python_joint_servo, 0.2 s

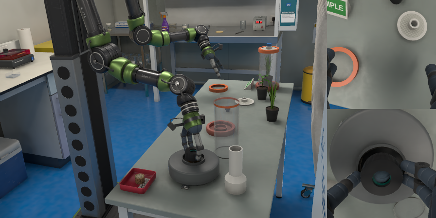R joints 15 7 77 -30 -54 -130, 528 -382 86, 0 0 -100, -60 80 0, 56, tips 0 -37 145, 12 36 146, -12 36 146. L joints 37 2 87 49 -92 49, 507 395 145, 47 3 -88, 10 -99 2, 126, tips 0 75 145, 12 -74 147, -12 -74 147. Torso joints 813. Camera 777 -1414 695, -29 88 -38, 95 29 -7
right.servo_j([0.254, 0.121, 1.335, -0.516, -0.945, -2.275])
right.gripper.move(0.056)
right.move_thumb(0.000, -0.037, 0.145)
right.move_index(0.012, 0.036, 0.146)
right.move_middle(-0.012, 0.036, 0.146)
left.servo_j([0.653, 0.038, 1.523, 0.852, -1.602, 0.847])
left.gripper.move(0.126)
left.move_thumb(0.000, 0.075, 0.145)
left.move_index(0.012, -0.074, 0.147)
left.move_middle(-0.012, -0.074, 0.147)
torso.move(0.813)

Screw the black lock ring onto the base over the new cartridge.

right.servo_j([0.258, 0.116, 1.339, -0.502, -0.926, -2.306])
right.gripper.move(0.052)
right.move_thumb(0.000, -0.038, 0.146)
right.move_index(0.012, 0.033, 0.147)
right.move_middle(-0.012, 0.031, 0.146)
left.servo_j([0.652, 0.039, 1.522, 0.852, -1.601, 0.847])
